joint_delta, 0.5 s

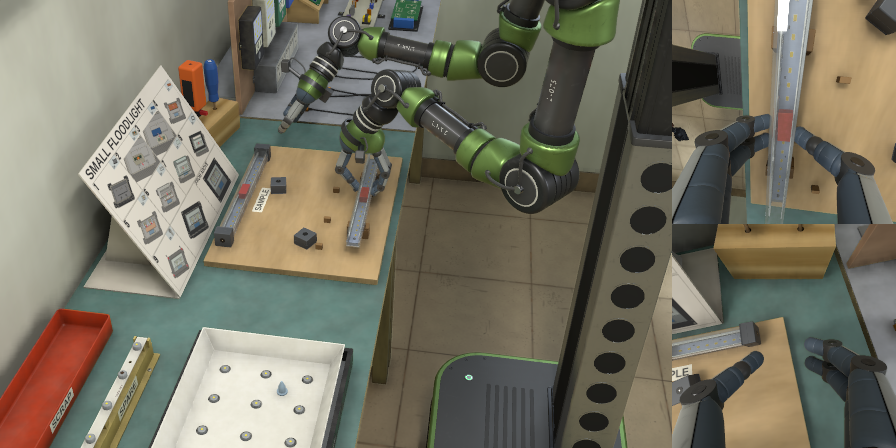R joints 6 6 90 -138 71 -106, 627 -209 92, 52 -6 -85, -12 -99 0, 44, tips 0 -31 145, 12 30 146, -12 30 146. L joints -39 -3 105 -23 -73 -141, 419 -4 75, -6 1 -100, 100 0 -6, 20, tips 0 17 143, 12 -20 146, -12 -20 146. Torso joints 755. Base. Camera 226 1437 1062, 14 -79 -60, -99 -17 0

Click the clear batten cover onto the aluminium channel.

R500502499500501501501t500500500i500500500m500500500 L503497486505516502485t500472486i500525490m500525490 T499 B500500500
